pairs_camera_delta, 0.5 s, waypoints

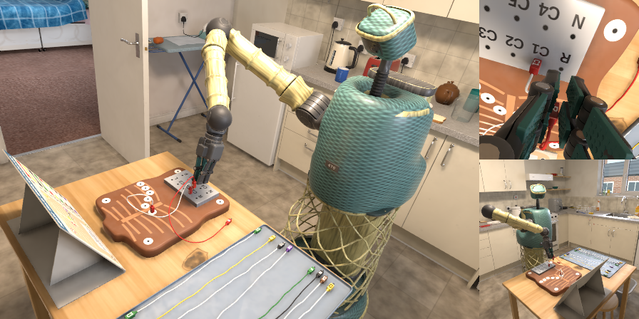R -140 67 1232, -31 90 30, 73 43 -53, 11. Base. Camera 846, 12 -85 -51

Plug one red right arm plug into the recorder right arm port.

position x=+6 y=+35 z=+35 rotation rx=+0.0 ry=+0.0 rz=+0.0 grip=-11
